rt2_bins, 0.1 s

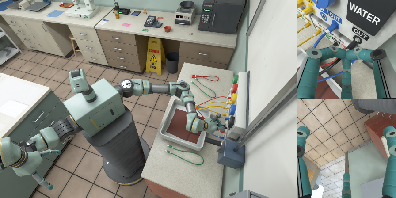R 217 -345 440, 0 0 -100, 57 82 0, 142, tips 0 -82 147, 71 41 147, -71 41 147. L 587 509 217, 39 75 -53, 86 -10 49, 0, tips 0 5 134, 7 -3 135, -7 -4 135. Base. Camera 679 -77 1132, -50 35 -79, 66 75 -8

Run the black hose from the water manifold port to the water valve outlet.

0 128 128 128 128 128 128 0 128 128 128 128 128 128 128 128 128 129 129 128 128 128 128 255 128 128 128 128 128 128 128 128 128 128 128 128
